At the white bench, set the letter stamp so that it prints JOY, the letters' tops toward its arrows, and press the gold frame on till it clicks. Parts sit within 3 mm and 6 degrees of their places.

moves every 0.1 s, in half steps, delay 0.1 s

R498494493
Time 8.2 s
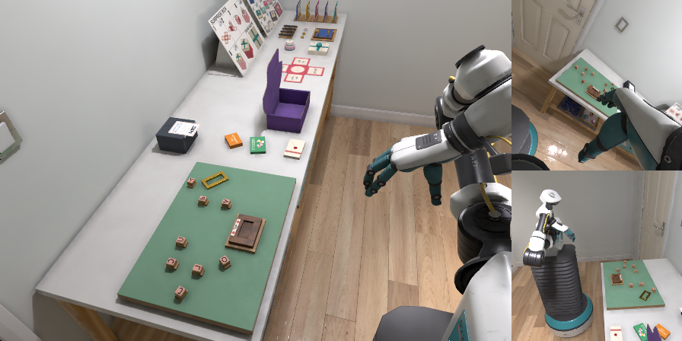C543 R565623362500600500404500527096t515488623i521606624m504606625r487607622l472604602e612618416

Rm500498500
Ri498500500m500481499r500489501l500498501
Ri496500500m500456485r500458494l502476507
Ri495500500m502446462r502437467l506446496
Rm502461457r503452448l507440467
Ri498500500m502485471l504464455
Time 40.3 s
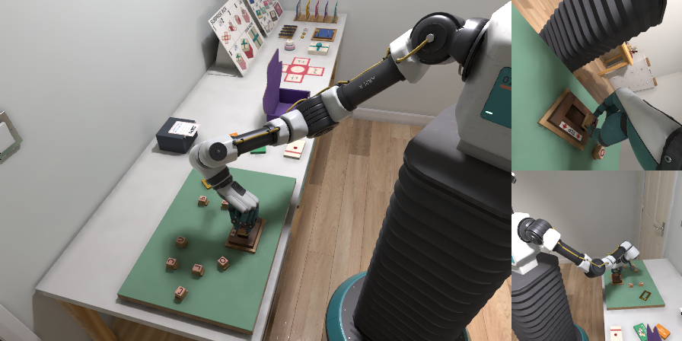C543 R485693399491594467596500473009t515530624i516562626m507545563r490543556l478542551e537637446

R504510498
R504510498
R503508500
R501506498
R502506497
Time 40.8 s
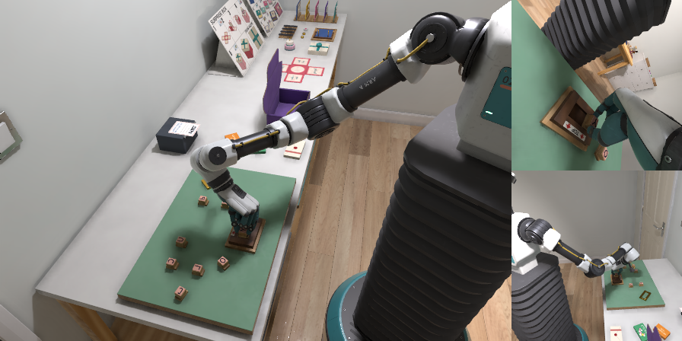C543 R485695399491594466596500473009t515530624i516562626m507545563r490543556l478542551e538637445

R501504496
hold
hold
R504498498
hold
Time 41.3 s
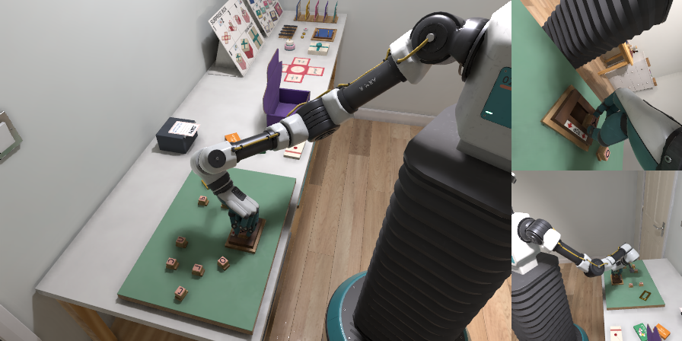C543 R485697398491594466596500473009t515530624i516562626m507545563r490543556l478542551e538638444

hold
R503496500t502511497i501490497
Rt501505499i500496499
Rt500499500i500501500
R503496500t500497500i500502500
Rt500496500i500504500
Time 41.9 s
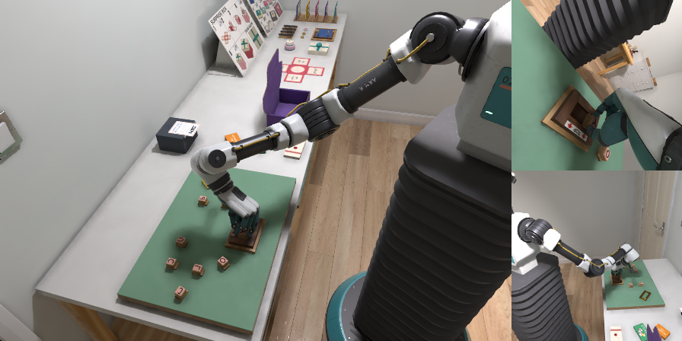C543 R485697398491594466596500473011t515528624i516563626m507545563r490543556l478542551e538638444

R503492500t500488500i500514500m500500502r500499502l500499501
R501480496500502500500t500490500m500499506r500498506l501498505
R496468489500508500500r500499504l500499504
R488454476500516500500i500502500m499500506r500497504l500499503
R479448459500526500500m499499505r500498504l500500502
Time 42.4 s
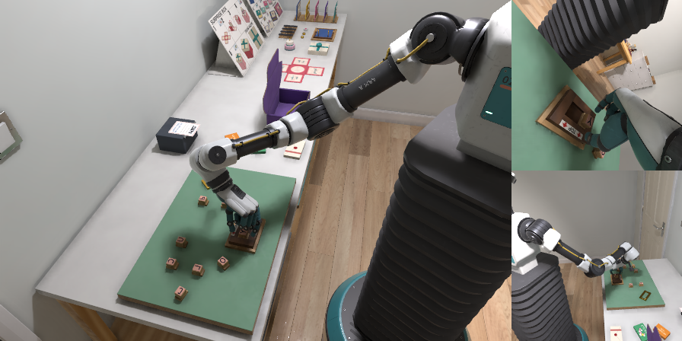C543 R484693397490594467595499470029t515517624i516577626m507544569r490541560l478540555e537637445

R467456440502538501500m500499504
R462476428502546501500l501500502
R462500428500546500500m500500501r500500502
R467516437500540500500r500501502l500500502
R477522457500528500500l500500502
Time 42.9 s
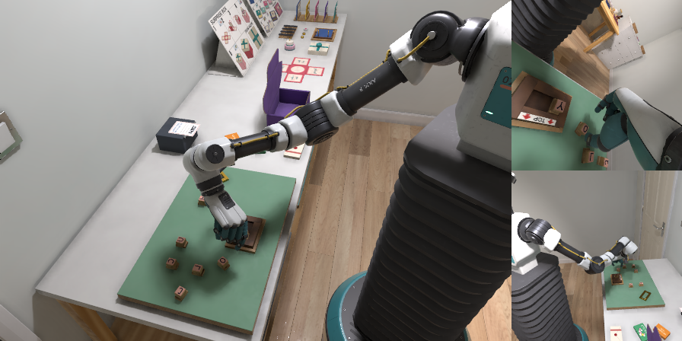C543 R475688382480594473581500441029t515516624i516577626m506543574r490539565l479540558e536637439

R487520475502518501500
R496512489
hold
hold
hold
R503512500t500505500i500494500
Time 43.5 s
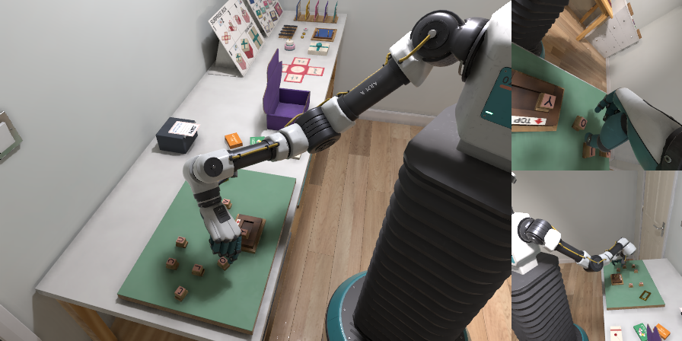C543 R472692378477594476574500432029t515516624i516577626m506543574r490540566l478540559e536638432

R503528500
R503536500t500505500i500494500
R503534500t500504500i500494500
R503524500t499504500i499493500
R504512501499500502500t500504500i500493500
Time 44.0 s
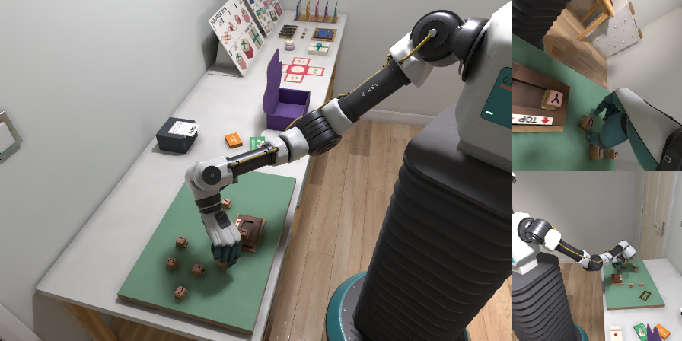C543 R472698378477594475574500432019t515522625i516569626m506543574r490540566l478540559e536638430

Rt500505500i500493500
R503498502t500505500i501493500
Rt500505500i501493500
Rt500503499i500495498
Rt501508498i501491497m500500498r500500498l501500499
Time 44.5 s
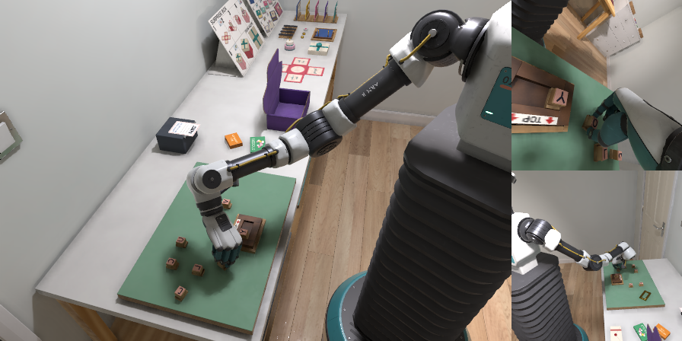C543 R472700378477594475574500432010t515527625i516561627m506543574r490540566l478540559e536638429

R503496500t501512496i502488495m500500497r500500497l501500497
R503490500t501513497m500500497r500500497
R503482500m500500497r500500497l500500498
R504470501m500500497r500500497l500500498
R504462501m500500497r500500497l501501498
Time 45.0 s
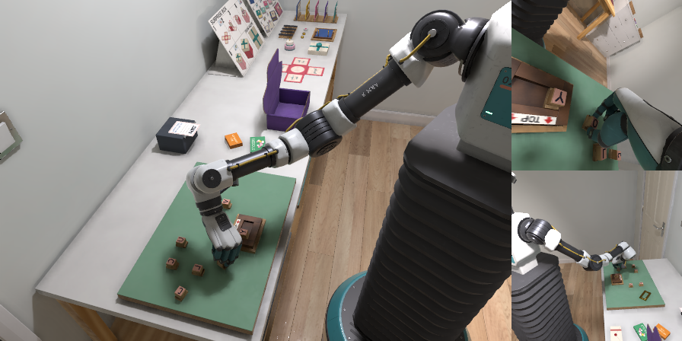C543 R472699378477594475574500432009t515527624i516559626m506544570r490540563l479540556e536638430

R504460501
R503460500m500500497r500501497l500501498
R503468500
R503476500m500500497r500501497l500500498
R503486500
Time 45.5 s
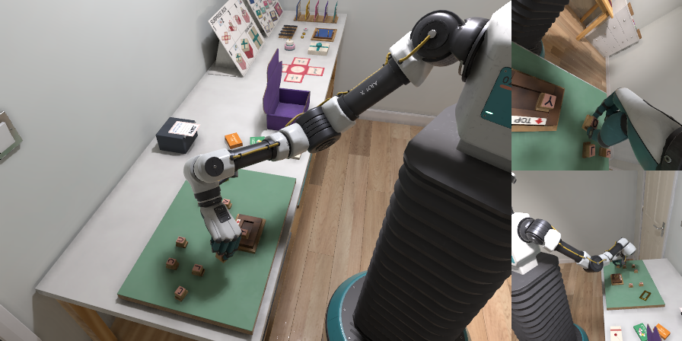C543 R472691378477594475574500432009t515527624i516559626m506544566r490541558l479541553e536638433

Rt502512497m500501498r499501498l500501498
hold
hold
R511488516500492500500
R522478534500484500500
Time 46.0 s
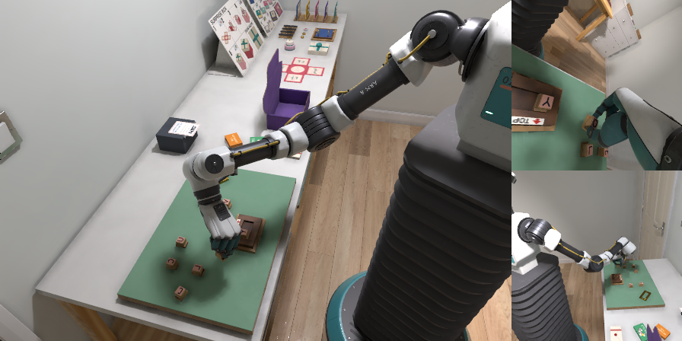C543 R472690378477594475574500432010t516527624i516559626m506545564r490542556l478542551e536638434

R533472555499474502500
R541474569499468502500
R545482579499462502500
R547494583498460499500
R543506575498462499500
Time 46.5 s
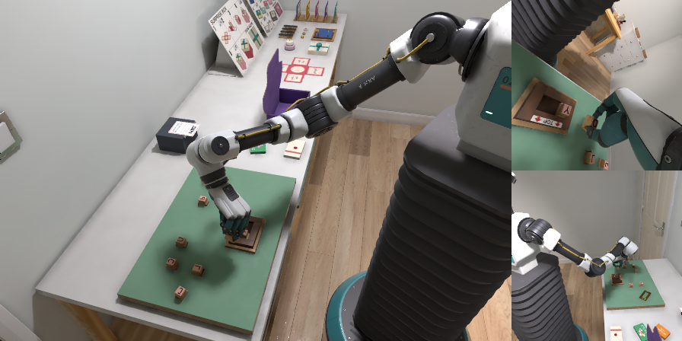C543 R479685390481594470586501449010t516527624i516559626m506545563r490542556l478542551e537636448

R534514561498470499500
R524516541500478500500
R517514523500488500500
R510506510500494500500
R503500502
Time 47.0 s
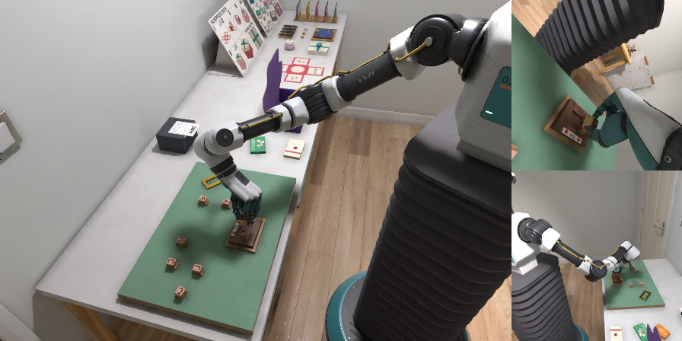C543 R487688404489593466596500470010t516527624i516559626m506545563r490542556l478542551e539634457

hold
hold
hold
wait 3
R503500500
R503504500499498502500
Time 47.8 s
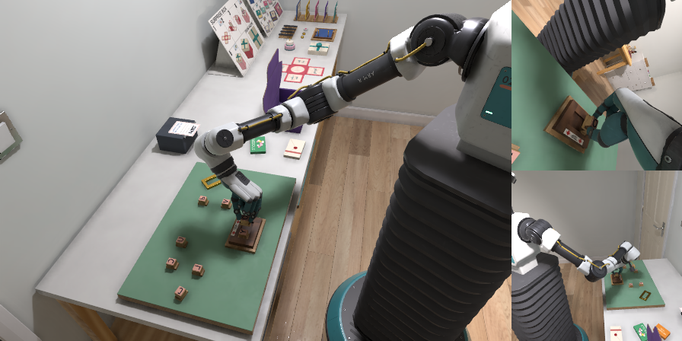C543 R487689404489593466596500471010t516527624i516559626m506545563r490542556l478542551e539634457

R504508498
R504510498499498502500
R503510500
R501510498
R501510498
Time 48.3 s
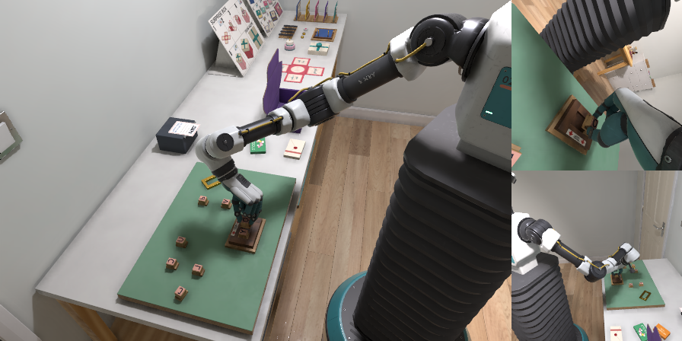C543 R487692404489593465596501472010t516527624i516559626m506545563r490542556l478542551e539635456

R501508498
R503508500
R503508500
R503510500
R501508498
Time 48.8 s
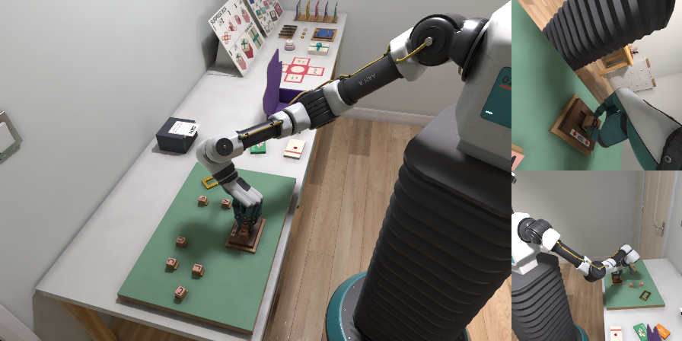C543 R487695404489593465596501472010t516527624i516559626m506545563r490542556l478542551e539636454

R501506496
R502506494
R501504496
hold
hold
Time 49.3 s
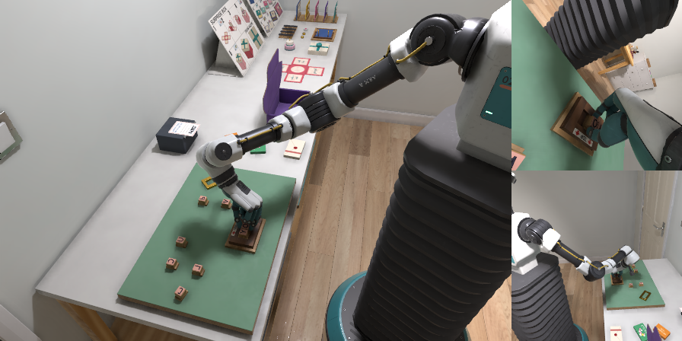C543 R487697403489593465596501472010t516527624i516559625m506545563r490542556l478542551e540637452

hold
Rt501506499i501495499r500501500
Rt500501500i500499500r500500499
Rt500498500i500502500r500499500
R503496500t500496500i499504500r500499500
Rt500490499i499513499m500500502r500499502l500499501
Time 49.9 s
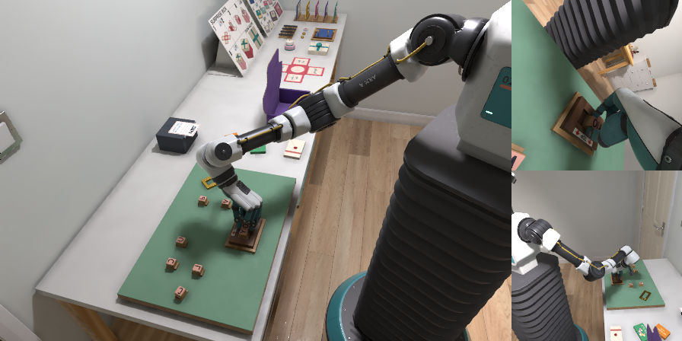C543 R487697403489593465596501472012t516526625i516561626m506545563r490542556l478542551e540637452

R501494498t500489499i500516499m500499505r500499506l501497503
R499484494500504500500t500494500i500511500m500499504r500499505l500499504
R496474489500510500500i500504500m500500506l500499503
R487464480500522500500m500500506r500501504l500501504
R480458470500532500500t500501500
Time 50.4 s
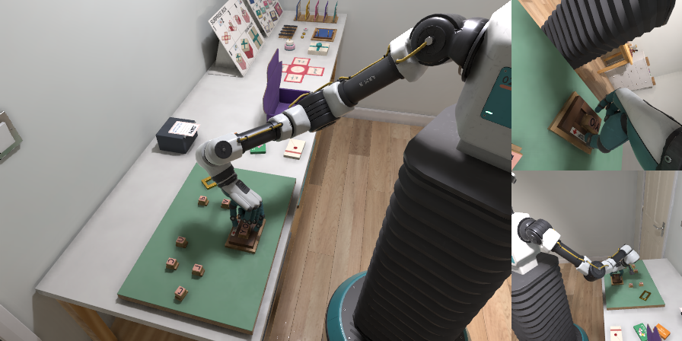C543 R486695402488593465595501470030t515516624i515577625m506544569r490540561l478540555e539636453

R470458457500546500500r500501503
R461460448500554500500m500500501r500500502l500500501
R456466442500560500500
R456470439499562502500
R456476439499562502500l501499501
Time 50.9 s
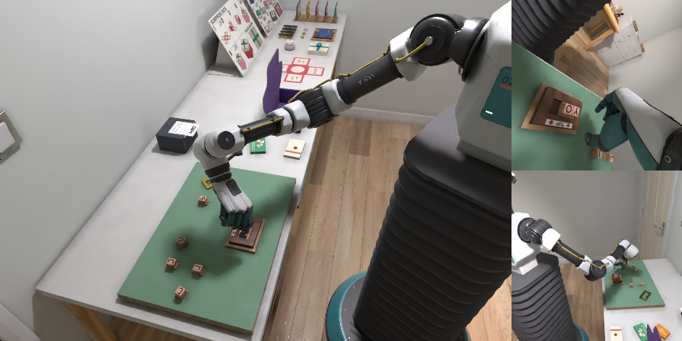C543 R478686393476593473577501437029t515517624i515577625m506544574r490541565l478540558e538635454

R456480439497562500500
R454488438499562502500
R456496439499564502500l500499501
R454502438499564502500
R454508438500564503500
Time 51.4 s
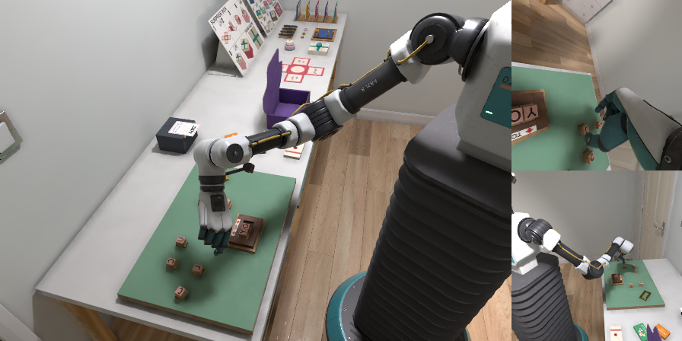C543 R466683379466593487536500407029t515517624i515577625m506544574r490541566l479539559e540640444

R454512438502562501500
R454514438502562501500
R453516439500562503500
R455518441500560503500
R463520449500552503500
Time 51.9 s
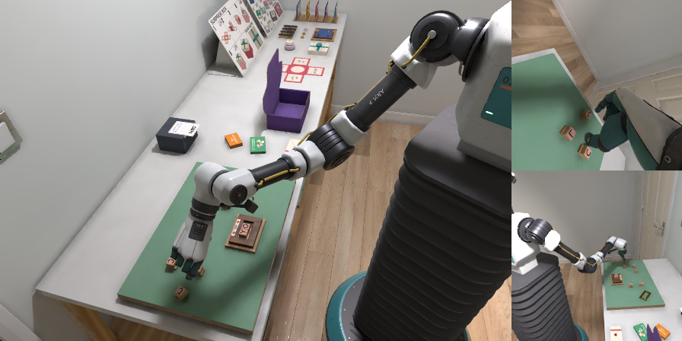C543 R454686365464593506484500401029t515517624i515577625m506544574r490541566l478539560e543644421

R471518458502542501500
R482516474502526501500
R492510484502514501500
R499506494500506503500
hold
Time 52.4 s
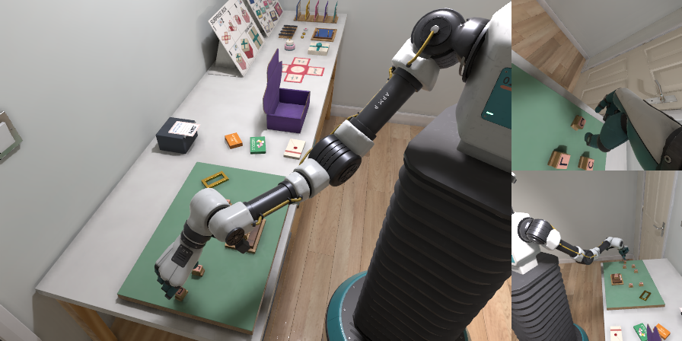C543 R447691356468593516455500411029t515517624i515577625m506544574r490541566l478539560e543640405

hold
R504496501502500501500
hold
hold
hold
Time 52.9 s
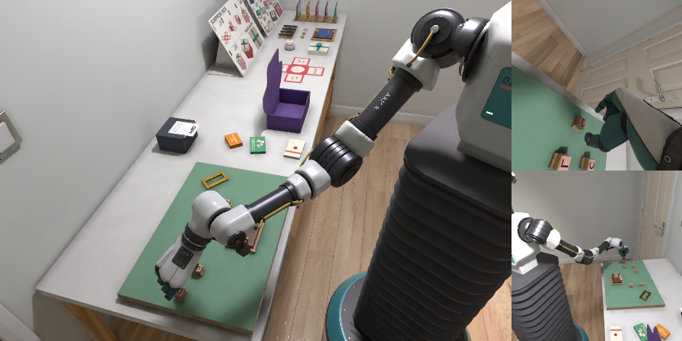C543 R447691356467593517454500411029t515517624i515577625m506544574r490541566l478539560e543640404

R503514500t500505500i500495500
R503530500500502500500
R503538500t500505500i500496500
R503532500t500504500i500496500
R503522500t500504500i500496500
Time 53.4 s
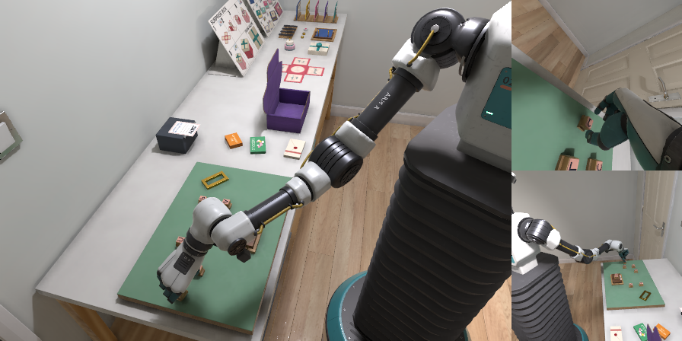C543 R447697356467593517453500412021t516522624i515572625m506544574r490541566l478539560e543639403

R504512501t500504500i500496500
Rt499504500i499496500
Rt499504500i499496500
Rt500504500i500495500
Rt500504500i501495500
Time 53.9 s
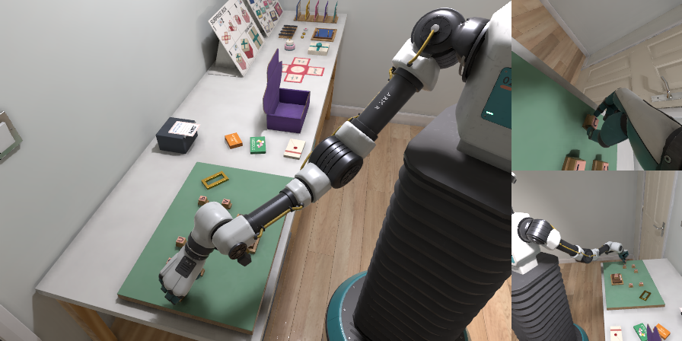C543 R447700356467593517453500412012t515528624i515566625m506544574r490541566l478539560e543639402

Rt500504500i501495500
Rt500502499i500497499
R502490501t501506498i501493498m500500499r500500499l501501498
R502482501t501511497i501490497m500500497r500500497
R503470500i502490497l501500497
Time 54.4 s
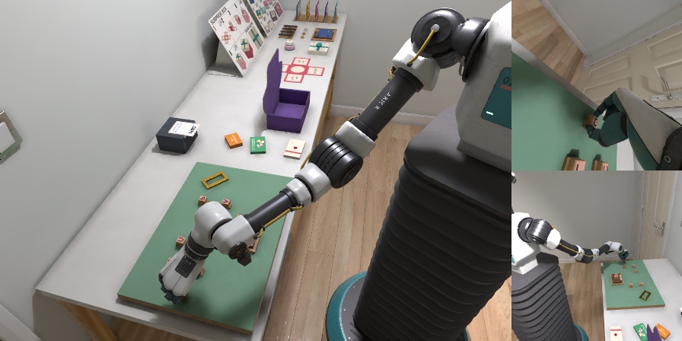C543 R447700356467593517453500412009t515530624i515563625m506544573r490541565l479539559e543639402

R503462500t501512497i502489497m500500497r500500497l501500497
R503458500m500500497r500500497
R503460500m500500497r500500497l500500498
R503468500m500500497r500500497l500500498
R503476500
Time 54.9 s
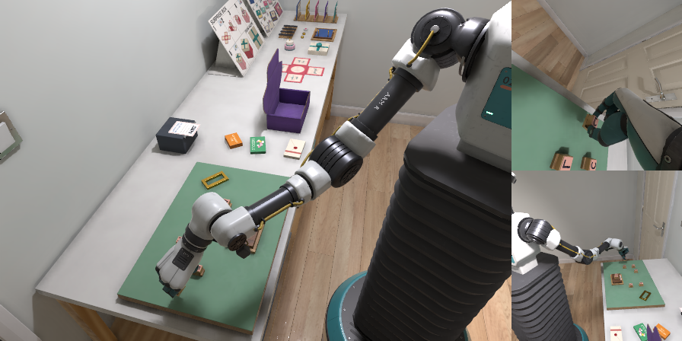C543 R447692356467593517453500412008t515530624i516562626m507544568r490540560l479539555e543640404

Rm500500497r500501497l500501498
R503492500
Rm500500497l500501498
Rr500501499
hold
R510492510500506500500
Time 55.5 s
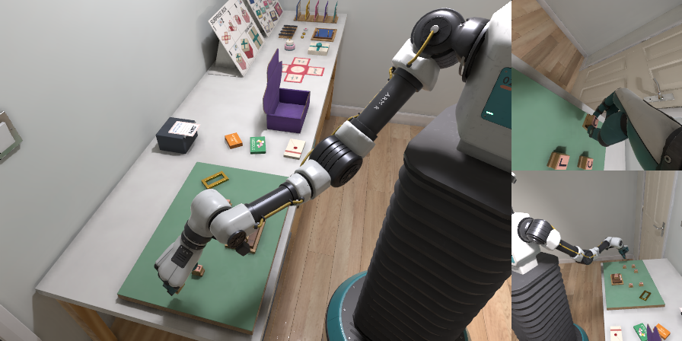C543 R447690356467593517453500412008t515530624i516562626m507544564r490542557l478541551e543640404

R522486524500518500500m500501499r499501499l500501499
R537478543500534500500
R551470559499548502500
R561468571499556502500
R565470580500562500500
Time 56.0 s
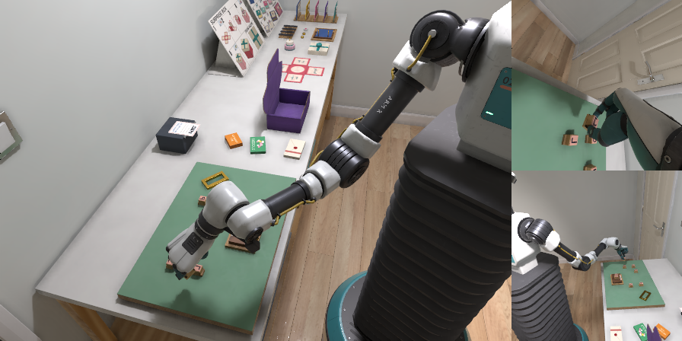C543 R454686365472593524433499426008t515530624i516562626m507545563r490543556l478542550e550647410

R567476584502566501500
R567486584502566501500
R567496584502566501500
R566504585503566500500
R566510585503566500500
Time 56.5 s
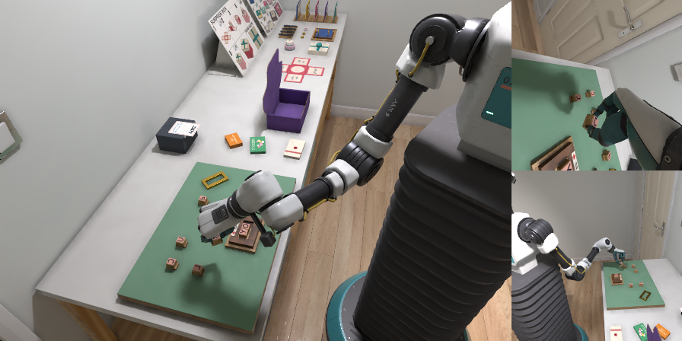C543 R470682386487593535405498470008t515530624i516562626m507545563r490543556l478542550e562655420

R564514584501566498500
R561516579502562501500t502511497
R554516568503552500500
R541516551503540500500
R526514532501526498500
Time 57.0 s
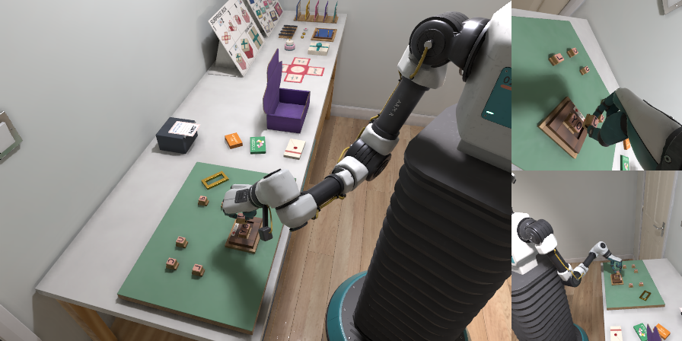C543 R485687404504593537402497518008t516530624i516562626m507545563r490543556l478542550e570659427

R514510515501514498500
R506504505
hold
hold
hold
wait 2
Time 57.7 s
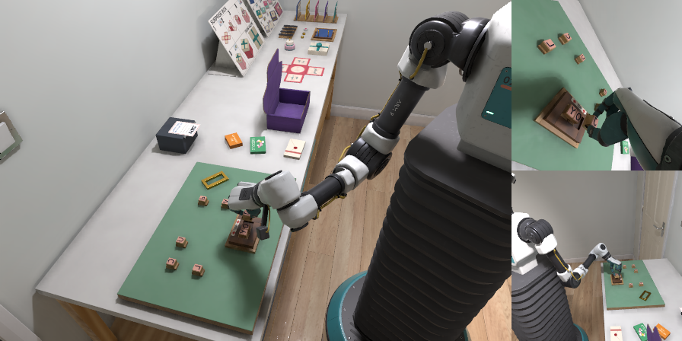C543 R487689408508593537404498527008t516530624i516562626m507545563r490543556l478542550e571659429

R503500500502500501500
R503504500503496502500
R503510500504494501500
R502510497
R502510497
R501510496
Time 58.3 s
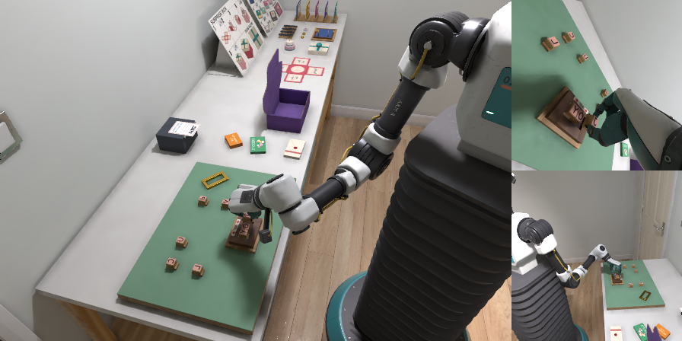C543 R487691408507592539403497524008t516530624i516562626m507545563r490543556l478542550e572659429

R501510498
R501510498
R501508498
R501508498
R501508498
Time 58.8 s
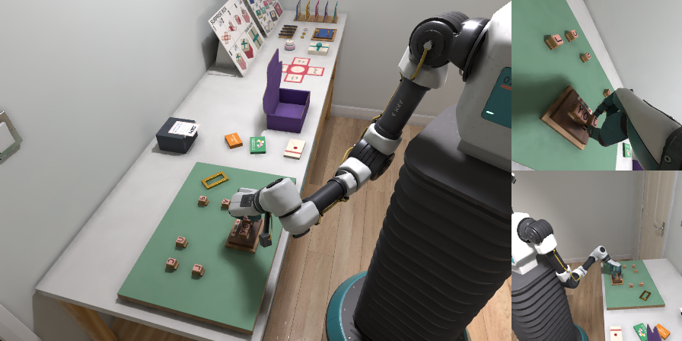C543 R487694407507592539403497524008t516530624i516562626m507545563r490543556l478542550e573660428

R501508498
R501508498
R503506500
R503502500
R503500500
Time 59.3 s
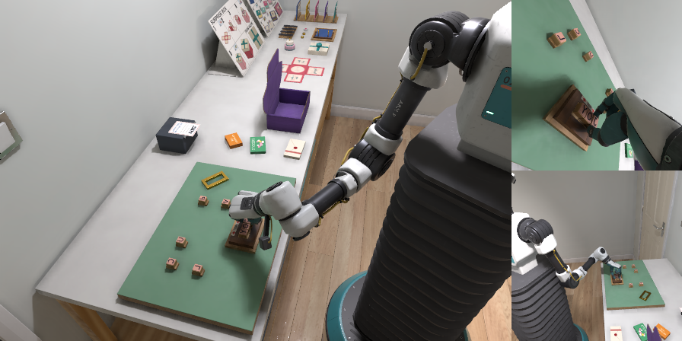C543 R487696407507592539403497524008t516530624i516562626m507545563r490543556l478542550e573660428

hold
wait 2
Rt501507498i500493498
R503496500t500501500i500499500
Rt500498500i500502500
Rt500496500i500504500
